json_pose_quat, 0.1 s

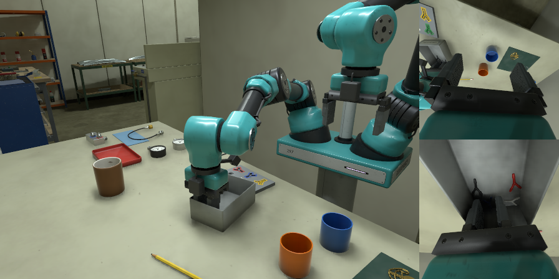R 826 5 34, 0 0 -100, -17 98 0, 27. L 605 239 245, 0 0 -100, 0 100 0, 94. Camera 1231 455 435, -64 -68 -35, -72 69 -3
{"right": {"position": [0.826, 0.005, 0.034], "rotation": [0.002, -0.087, 0.996, 0.000], "gripper": 0.027}, "left": {"position": [0.605, 0.239, 0.245], "rotation": [0.000, 0.000, 1.000, 0.000], "gripper": 0.094}}

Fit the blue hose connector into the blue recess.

{"right": {"position": [0.826, 0.006, 0.028], "rotation": [0.002, -0.087, 0.996, -0.001]}}
